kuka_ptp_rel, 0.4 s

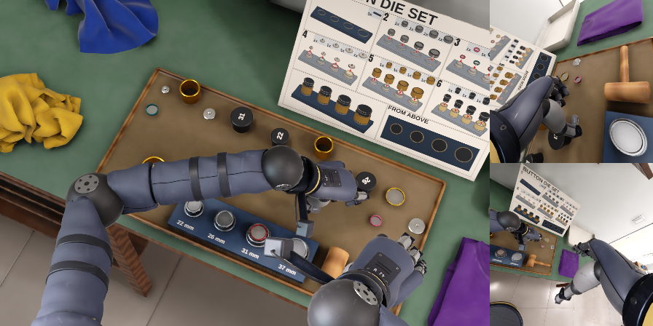R joints 128 19 -80 103 -87 100 -96, 433 5 396, 0 0 -100, 100 0 0, 96, tips 15 -12 123, 21 106 124, 4 106 125, -13 107 122, -28 104 102. L joints 63 41 -64 92 66 -62 7, 609 151 50, -1 0 -100, -79 62 1, 30, tips 16 -16 107, 16 -78 108, 6 -44 74, -10 -41 63, -22 -40 57. Torso joints 620. Camera 147 -38 1321, 31 27 -91, 65 -76 0

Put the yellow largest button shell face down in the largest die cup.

R: PTP_REL {A1 -0.04, A2 0.01, A3 -0.02, A4 0.12, A5 -0.03, A6 -0.03, A7 0.10}
L: PTP_REL {A1 4.36, A2 -16.20, A3 -1.44, A4 -22.01, A5 -6.35, A6 1.65, A7 3.59}
L: GRIP(29.9)
L: SET_ring({ring_x 0.1, ring_y 1.1, ring_z 2.5})
L: SET_little({little_x 0.8, little_y 0.1, little_z 1.5})
